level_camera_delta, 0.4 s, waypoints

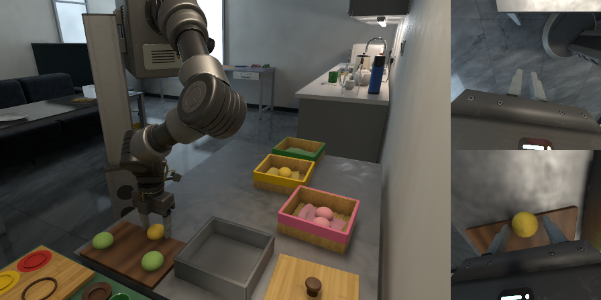R -199 512 671, 0 100 0, 89 0 -45, 68. L -128 326 1483, -1 100 0, -65 -1 -76, 16. Base. Camera 548, 0 38 93, 100 1 0

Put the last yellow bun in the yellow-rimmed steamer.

R500507500500500500500 L500500500 B500500500
